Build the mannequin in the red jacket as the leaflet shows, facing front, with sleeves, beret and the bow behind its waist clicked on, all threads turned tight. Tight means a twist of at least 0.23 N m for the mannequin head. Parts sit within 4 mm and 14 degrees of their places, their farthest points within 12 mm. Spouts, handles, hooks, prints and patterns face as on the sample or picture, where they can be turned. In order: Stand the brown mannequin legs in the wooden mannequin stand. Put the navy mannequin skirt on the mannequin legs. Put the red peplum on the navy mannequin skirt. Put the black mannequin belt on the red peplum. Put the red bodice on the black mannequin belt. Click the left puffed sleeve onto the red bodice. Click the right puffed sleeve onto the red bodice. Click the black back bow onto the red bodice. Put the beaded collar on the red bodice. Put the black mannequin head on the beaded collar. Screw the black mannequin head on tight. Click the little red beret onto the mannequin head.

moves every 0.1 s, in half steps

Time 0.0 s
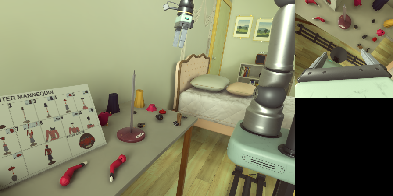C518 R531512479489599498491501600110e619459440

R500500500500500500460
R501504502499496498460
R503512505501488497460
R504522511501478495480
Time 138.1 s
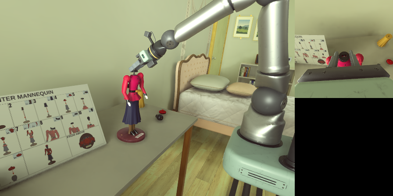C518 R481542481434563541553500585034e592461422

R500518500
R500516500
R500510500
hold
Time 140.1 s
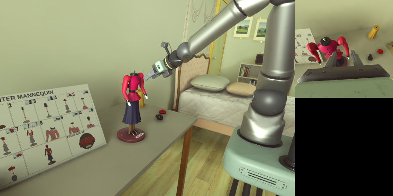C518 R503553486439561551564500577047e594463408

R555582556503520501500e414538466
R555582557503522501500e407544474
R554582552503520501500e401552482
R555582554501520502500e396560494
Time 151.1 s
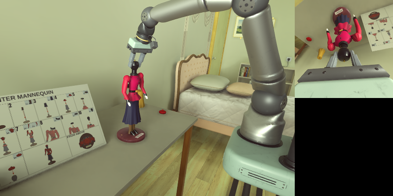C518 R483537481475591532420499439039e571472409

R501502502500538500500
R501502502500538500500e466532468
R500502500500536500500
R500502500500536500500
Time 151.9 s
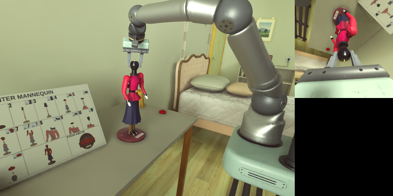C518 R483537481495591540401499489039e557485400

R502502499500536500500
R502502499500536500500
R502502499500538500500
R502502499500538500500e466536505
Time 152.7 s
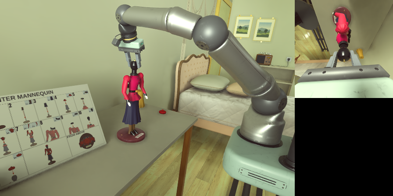C518 R484537481519591536413499549039e544498404

R499502498500520500500
hold
hold
R499502498500500500515
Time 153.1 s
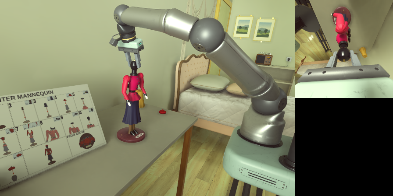C518 R484537481522591535416499554039e542500406

hold
hold
hold
hold
hold
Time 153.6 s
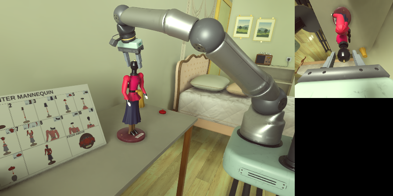C518 R484538480522591535416499554054e542500405

R500500500495500503500
R500500500488500507500
R500500500481500511500
R499500498477500515500
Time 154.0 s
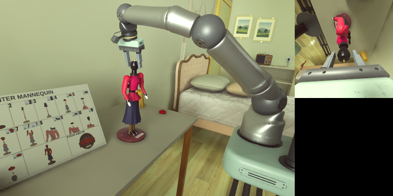C518 R484538480516595525416500554054e543497408

R499500498475500516500
R499500498475500516500
R497500499474500515500
R499500498477500513500
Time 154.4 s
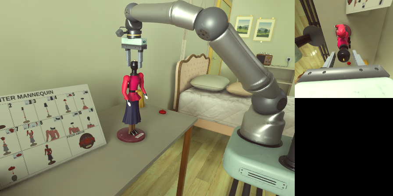C518 R483538480506599509416500554054e547491414

R500500500484500509500
R499500498490500506500
hold
R500500500499500503500
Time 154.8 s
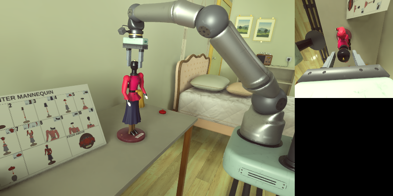C518 R483538480501600500416500554054e548489417

hold
R500500500500500500500
R500500500499494498497
R500500500500458500500e502496503
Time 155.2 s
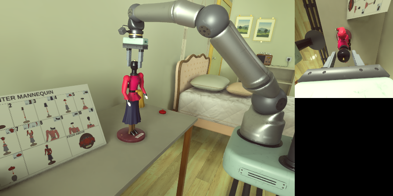C518 R483538480500600500413500549051e548488417

R500500500500418500500
R500500500500402500500
R501500502500400500500
R500500500500398500500e515482515
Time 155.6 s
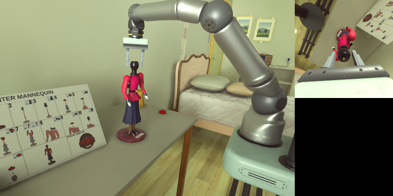C518 R483538480500600500403500478051e551484420

R500500500500398500500
R500500500500398500500
R501500502500398500500e515486519
R500500500500400500500
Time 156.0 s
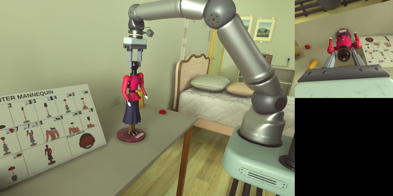C518 R483538480500600500446500416051e555481424

R500500500500400500500
R500498500500398500500e513488518
R500500500500398500500
R500500500500400500500
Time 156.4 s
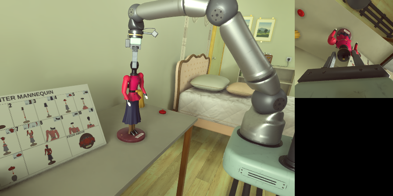C518 R483538480500600500520500402051e558478428

R501500502500400500500e512492516
R500500500500398500500
R499500498500398500500
R500498500500400500500
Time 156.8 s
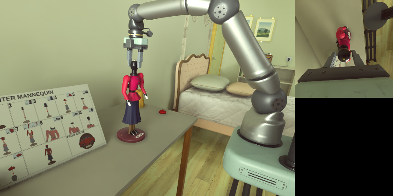C518 R483538480500600500582500443051e560476433

R500500500500400500500e508494514
R500502500500398500500
R500500500500398500500
R501498502500400500500
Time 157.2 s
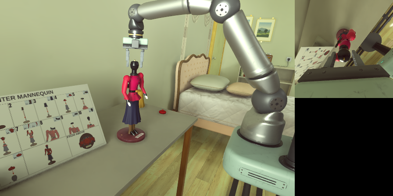C518 R483538480500600500599500517051e562475436

R500500500500404500500e507496512
R500500500500420500500
R499500498498442501500
R500500500500470500500
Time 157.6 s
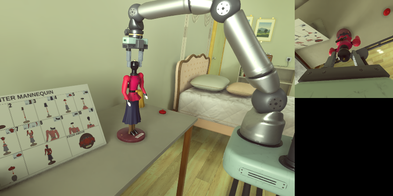C518 R483538480500600500577500564051e564474439

R500500500500490500500
hold
hold
R500500500500502500487
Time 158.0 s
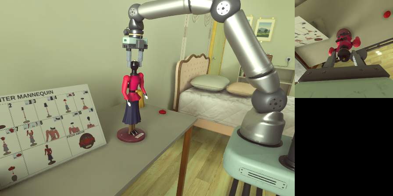C518 R483538480500600500575500566051e564474439

hold
hold
R500500500500500500497
R500500500500506500500
R500500500500542500500
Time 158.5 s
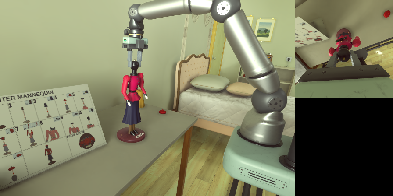C518 R483538480500600500576500565040e564474439

R500500500500582500500
R500500500500600500500e491506480
R500500500500602500500
R500500500500602500500
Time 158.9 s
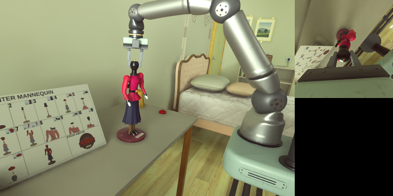C518 R483538480500600500600500501040e562475436

R500500500500604500500
R500500500500604500500e488508479
R500500500500602500500
R500500500502602499500
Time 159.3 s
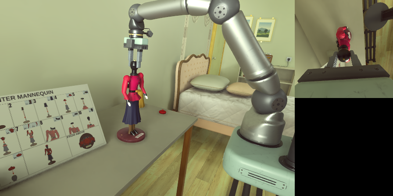C518 R483538480499600500572500430040e560476432

R500500500500602500500
R499500498500602500500e484510479
R500500500500602500500
R500500500500602500500
